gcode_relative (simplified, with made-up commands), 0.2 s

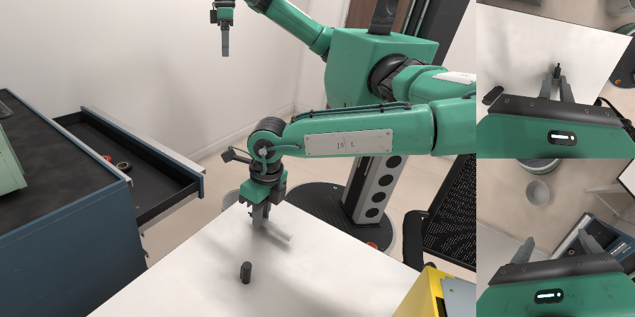R 576 34 1059, -2 3 -100, 2 100 3, 92. L 511 510 777, 0 0 -100, -71 -70 0, 17. Camera 615 941 1218, -9 -84 -53, -100 8 4

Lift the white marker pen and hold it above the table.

T1 G91 G1 X-3.2 Y12.1 Z-9.5 A5.2 B3.4 C-3.2 S62.7
T2 G91 G1 X1.6 Y-4.4 Z34.6 A-0.5 B-0.7 C3.4 S0.9
